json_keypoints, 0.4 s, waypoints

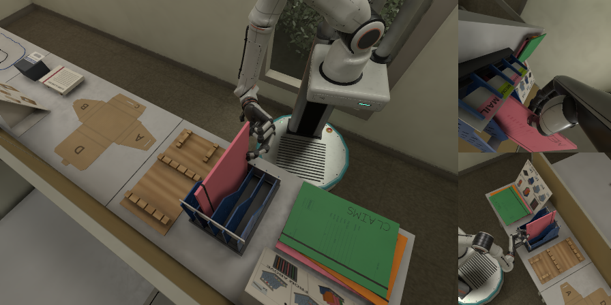R 515 -292 199, 97 -24 6, 25 97 -3, 2, tips 21 55 176, 33 78 178, 8 78 178, -15 61 79, -31 60 72. Base. Camera 897 -220 874, -47 -17 -86, -26 97 -5
{"arm": {"points": [398.6, -262.9, 191.1, 512.0, -302.8, 199.2, 517.4, -281.5, 198.5], "thumb": [20.6, 54.8, 176.1], "index": [32.9, 78.2, 177.9], "middle": [7.5, 77.9, 178.2], "ring": [-14.6, 61.3, 79.4], "little": [-31.3, 59.7, 72.3]}, "base": [0.0, 0.0, 0.000]}

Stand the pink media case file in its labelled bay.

{"arm": {"points": [398.2, -262.9, 190.4, 511.2, -304.7, 198.6, 517.5, -280.0, 197.8], "thumb": [20.7, 52.5, 176.3], "index": [33.3, 80.6, 178.1], "middle": [7.7, 80.2, 178.5], "ring": [-15.0, 61.8, 79.0], "little": [-30.6, 59.6, 72.3]}}
